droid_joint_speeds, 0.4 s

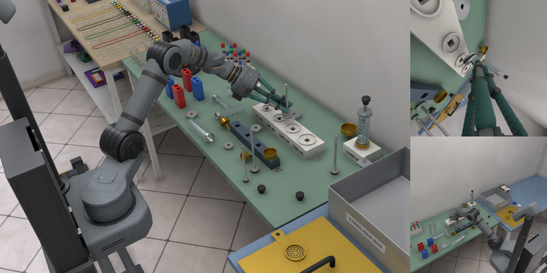R joints -47 26 45 83 -90 62 -57, 743 92 118, 58 -60 -56, 81 48 34, 14. Torso joints 645. Base. Camera -36 -1043 1069, 30 74 -60, 88 -46 -13

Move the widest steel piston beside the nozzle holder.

[0.14, 0.18, -0.21, 0.06, 0.55, -1.12, 0.96, 1.00, 0.000, 0.000, 0.000, 0.000]
